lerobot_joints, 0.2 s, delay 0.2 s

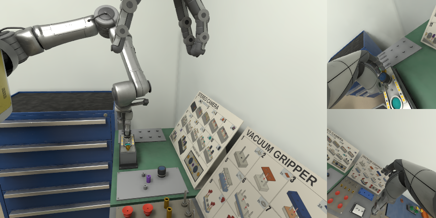R joints 81 84 -39 99 -93 93 -146, 569 -337 499, 0 0 -100, 100 0 0, 104, tips 9 -10 133, 25 112 135, 7 113 135, -11 113 131. L joints 107 35 -127 99 -81 76 -15, 526 192 111, 0 0 -100, 4 -100 0, 40, tips 14 -22 134, 26 -79 135, 7 -78 135, -11 -44 71. Torso joints 793. Base. Camera 516 -672 509, 19 93 -32, 98 -19 4
{"right_j1.pos": 80.9, "right_j2.pos": 84.3, "right_j3.pos": -39.2, "right_j4.pos": 98.5, "right_j5.pos": -93.2, "right_j6.pos": 92.5, "right_j7.pos": -145.8, "right_grip.pos": 100, "right_thumb_x.pos": 8.8, "right_thumb_y.pos": -10.0, "right_thumb_z.pos": 133.1, "right_index_x.pos": 24.9, "right_index_y.pos": 112.3, "right_index_z.pos": 134.9, "right_middle_x.pos": 6.5, "right_middle_y.pos": 112.7, "right_middle_z.pos": 135.3, "right_ring_x.pos": -11.4, "right_ring_y.pos": 113.1, "right_ring_z.pos": 131.3, "left_j1.pos": 107.1, "left_j2.pos": 35.4, "left_j3.pos": -127.1, "left_j4.pos": 98.6, "left_j5.pos": -81.5, "left_j6.pos": 76.3, "left_j7.pos": -14.5, "left_grip.pos": 39, "left_thumb_x.pos": 13.9, "left_thumb_y.pos": -22.3, "left_thumb_z.pos": 134.3, "left_index_x.pos": 26.0, "left_index_y.pos": -78.9, "left_index_z.pos": 135.4, "left_middle_x.pos": 6.5, "left_middle_y.pos": -78.1, "left_middle_z.pos": 135.1, "left_ring_x.pos": -10.8, "left_ring_y.pos": -43.8, "left_ring_z.pos": 70.9, "t1.pos": 792.5, "forward.pos": 0.0, "left.pos": 0.0, "turn_left.pos": 0.0}

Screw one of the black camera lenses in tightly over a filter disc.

{"right_j1.pos": 81.1, "right_j2.pos": 84.3, "right_j3.pos": -39.2, "right_j4.pos": 98.5, "right_j5.pos": -93.2, "right_j6.pos": 92.7, "right_j7.pos": -145.8, "right_grip.pos": 100, "right_thumb_x.pos": 8.8, "right_thumb_y.pos": -9.9, "right_thumb_z.pos": 133.1, "right_index_x.pos": 24.9, "right_index_y.pos": 112.2, "right_index_z.pos": 134.9, "right_middle_x.pos": 6.5, "right_middle_y.pos": 112.7, "right_middle_z.pos": 135.4, "right_ring_x.pos": -11.4, "right_ring_y.pos": 113.0, "right_ring_z.pos": 131.4, "left_j1.pos": 101.0, "left_j2.pos": 38.8, "left_j3.pos": -125.9, "left_j4.pos": 84.6, "left_j5.pos": -55.6, "left_j6.pos": 82.6, "left_j7.pos": 7.5, "left_grip.pos": 39, "left_thumb_x.pos": 14.3, "left_thumb_y.pos": -22.4, "left_thumb_z.pos": 134.3, "left_index_x.pos": 26.0, "left_index_y.pos": -78.9, "left_index_z.pos": 135.3, "left_middle_x.pos": 6.5, "left_middle_y.pos": -78.2, "left_middle_z.pos": 135.1, "left_ring_x.pos": -11.3, "left_ring_y.pos": -44.2, "left_ring_z.pos": 70.4, "t1.pos": 791.7, "forward.pos": 0.0, "left.pos": 0.0, "turn_left.pos": 0.0}
